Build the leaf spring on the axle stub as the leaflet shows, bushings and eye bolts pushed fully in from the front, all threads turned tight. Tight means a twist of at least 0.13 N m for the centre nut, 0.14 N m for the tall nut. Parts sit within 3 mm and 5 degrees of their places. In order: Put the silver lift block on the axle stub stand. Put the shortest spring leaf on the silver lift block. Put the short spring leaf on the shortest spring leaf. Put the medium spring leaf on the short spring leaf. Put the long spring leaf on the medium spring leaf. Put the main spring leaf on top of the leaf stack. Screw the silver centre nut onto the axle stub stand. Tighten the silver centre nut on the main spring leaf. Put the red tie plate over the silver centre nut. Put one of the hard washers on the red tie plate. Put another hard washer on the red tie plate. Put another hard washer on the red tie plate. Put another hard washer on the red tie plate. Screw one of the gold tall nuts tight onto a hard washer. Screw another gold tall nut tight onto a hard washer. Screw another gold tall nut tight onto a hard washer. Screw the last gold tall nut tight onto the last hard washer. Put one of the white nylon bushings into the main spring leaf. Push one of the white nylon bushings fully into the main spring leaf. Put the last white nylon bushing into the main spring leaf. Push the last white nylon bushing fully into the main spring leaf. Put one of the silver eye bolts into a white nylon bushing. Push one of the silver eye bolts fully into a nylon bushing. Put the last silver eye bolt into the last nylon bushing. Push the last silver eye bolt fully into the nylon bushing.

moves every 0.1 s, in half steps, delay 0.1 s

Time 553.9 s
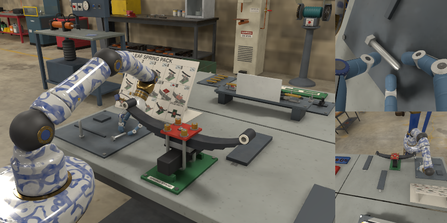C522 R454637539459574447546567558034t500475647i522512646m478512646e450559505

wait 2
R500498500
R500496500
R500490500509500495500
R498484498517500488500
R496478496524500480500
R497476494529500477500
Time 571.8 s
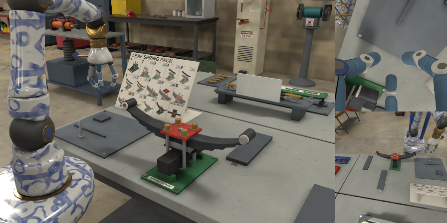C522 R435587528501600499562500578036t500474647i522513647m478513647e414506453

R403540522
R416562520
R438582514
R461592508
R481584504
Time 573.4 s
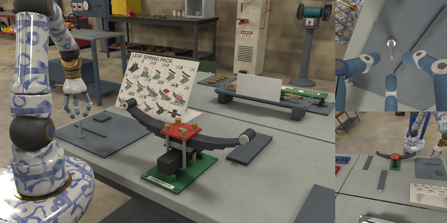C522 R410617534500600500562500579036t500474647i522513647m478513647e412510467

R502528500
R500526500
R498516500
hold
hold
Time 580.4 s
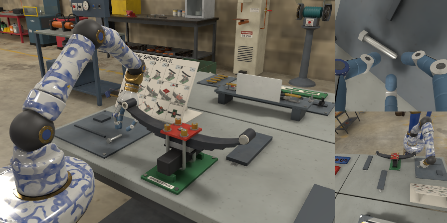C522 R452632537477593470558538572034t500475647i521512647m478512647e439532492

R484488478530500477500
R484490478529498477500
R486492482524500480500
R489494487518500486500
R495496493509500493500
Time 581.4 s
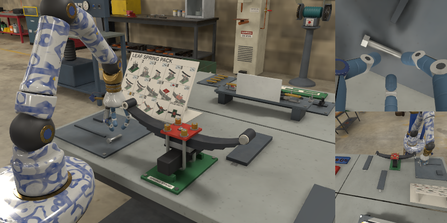C522 R447629531500600500562500578034t500475647i521512647m478512647e426515474

R477516473500494500500m501500500
R475520469500492500500
R480522476500494500500
R489524485
R497524494
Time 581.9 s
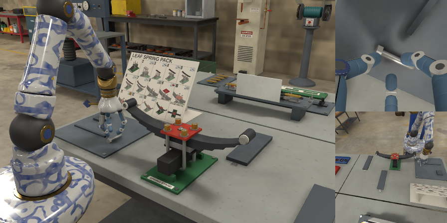C522 R443633525500600500558500581032t500476647i520512647m479512647e424513472

R500526500
R500524500
R502518500i497498500m502498500
Ri495497500m504497500
R500498500i495497500m504497500
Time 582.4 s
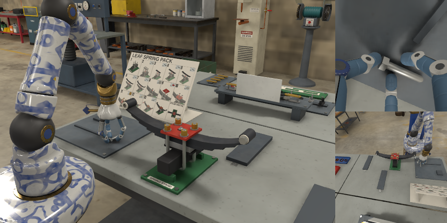C522 R442639525500600500558500581031t500476647i520512647m480512647e425515475

Ri495497500m505497500
Ri495496500m505497500
Ri495496500m505497500
R500500500i494497499m505497500
Ri494497499m505497500
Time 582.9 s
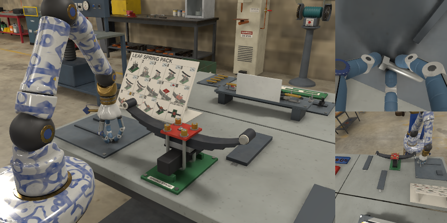C522 R442639525500600500558500581020t500476647i513507647m486508647e425515475

Rt500505498i493496496m506497496
Rt500514495i483490489m517491489
Rt500522489i474486479m526486480
Rt500522488i472486477m527486479
Rt500520489i473489480m526488481
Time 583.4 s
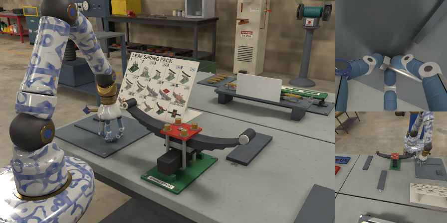C522 R442639525500600500558500581011t500480646i509502645m489503645e425515475

Rt500518490i474490481m526491482
Rm526491483
hold
Ri474491482
R500500500
R500490500
R500478500
R500462500500498500500m526492482
R500448500500496500500
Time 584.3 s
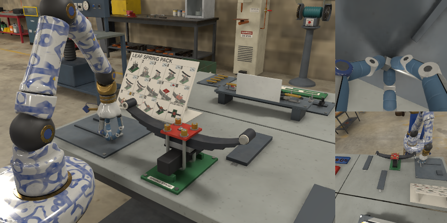C522 R442637525500600500558500581008t500483644i508503645m490503645e425514474

R500428500500496500500
R500412500502494498500i473491481
R500402500502492498500
R500398500502492498500
R500398496502492500500
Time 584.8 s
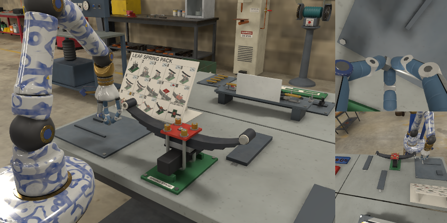C522 R442617525501600502554498584008t500483644i508503645m490503645e420509462

R501400486502492500500t500515492m527492482
R502412464502492498500
R502428440502492498500
R500452418500492498500
R502474404500492500500i472491480m527493482
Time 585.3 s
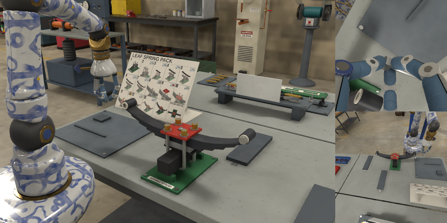C522 R443593518502600504548495588008t500483644i508503645m490504645e412505445

R502490400500492500500
R504498406502492500500
R503516434
R502532464498496500500
R501526488
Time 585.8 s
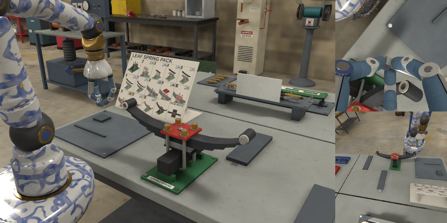C522 R443591495503600507542493591008t500484644i508504645m490504645e402505425

R500510496t500513493m528493481
hold
hold
R508500497500510500500
R517502490502520498500i471491479
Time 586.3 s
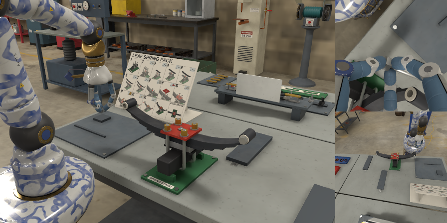C522 R443595493503600505541494591008t500484644i508504645m490504645e402505425

R524504486502526498500
R525504487500528500500
R521504492500524500500
R516502498500516498500
R514500503500508498500t500512494i471492479m529494481
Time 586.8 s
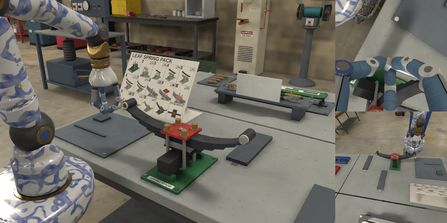C522 R449596491504600506559493581008t500484644i508504645m490504645e402505426

R515500510
R515500514
R511500513
R505500509t500511494i470492479m529494481
hold
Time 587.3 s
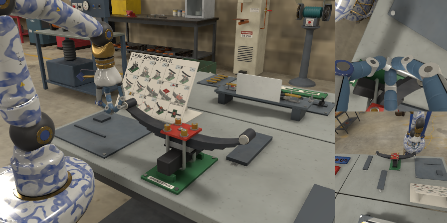C522 R452596493505600505562493578008t500484644i509504645m490505645e404505429

hold
Ri470492478
R502500500t500510495
R509500509
R514500518
R518500522m529494480
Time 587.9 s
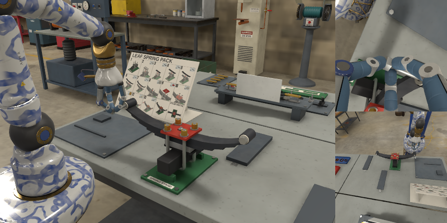C522 R453596494505600506562492578008t500484644i508504646m490505645e405505430

R518500520
R518500520
R516500520t500507496i478490484m521492486
R511502513t500502499i491498496m508498496
Rt500499500i500501500m499500500
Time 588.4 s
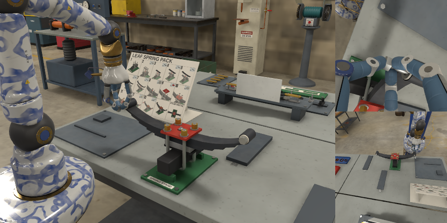C522 R457596500505600505562493578008t500484644i509504646m491505645e409504436

Ri501502500m499501500
Rt500499499i501502500m498502500
Rt500499500i501502500m498502500
Rt500494500i506505500m493505500
Rt500485502i516512500m485510501
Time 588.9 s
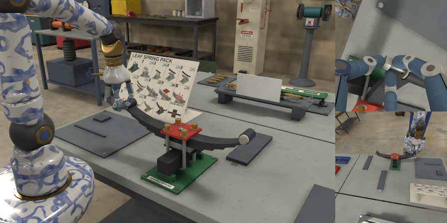C522 R458596500505600506562492578014t500481644i512505646m488506645e410504437

Ri518513500m487508501
Rt500493502i511507501
Rt500500501i503502501
R500498500t500503500
Ri499499500
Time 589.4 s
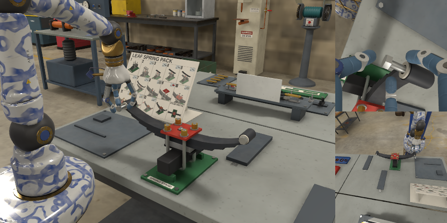C522 R458596500505600506562493578046t500468647i527516647m474515646e410504437

R502498502
R503498506
R505500509
R505500509
R509500511
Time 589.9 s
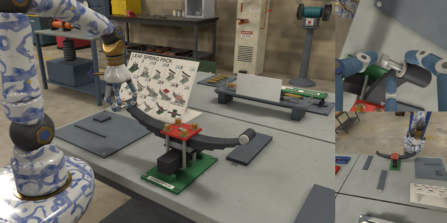C522 R459596501505600506562493578044t500470646i526515647m474515646e410504438

R513500515
R514500518
R512500517
R513500515
R513500515
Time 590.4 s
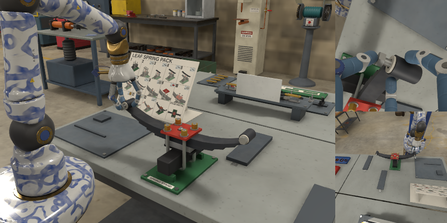C522 R462596505505600505562493578044t500470646i526515647m474515646e413505442

R514500518
R513500515
R509500511t500501500
hold
Rt500506499
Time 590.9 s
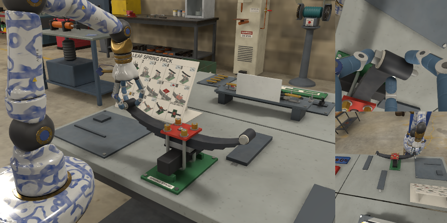C522 R464596509505600505562493578048t500465647i526515647m474515646e416505446

Rt500508499
R502500502t500509499
R496502496t500510498
R491502491t500510498
R487502487t500509498
R485496486
R489476491
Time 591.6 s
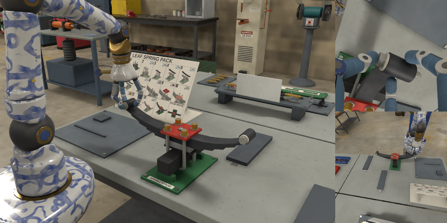C522 R463596507505600506562493578042t500473646i526515647m474515646e414505443

R496454498t500495500i501500500m498501500
R500434500t500488501i506503500m493504500
R500424500t500483501i511506500m489506500
R500428500
R500444500t500492500
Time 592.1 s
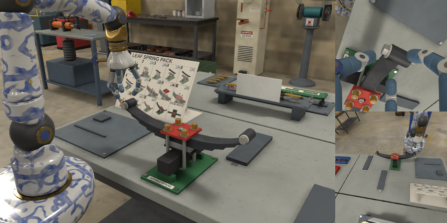C522 R461583506505600506562492578056t500465647i531518647m469518646e411504439

R500470500t500497500
Rm499501500
hold
hold
hold
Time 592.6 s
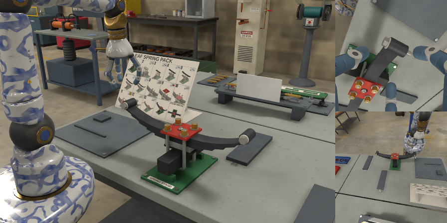C522 R461576506505600506562492578069t500457647i537521647m463521646e410504438

hold
hold
hold
hold
hold
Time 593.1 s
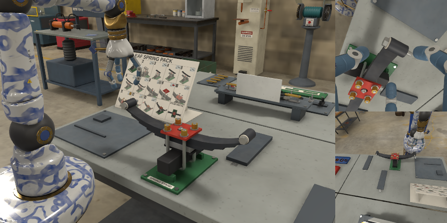C522 R461576506505600506562492578070t500457647i537521647m463521646e411504438

done
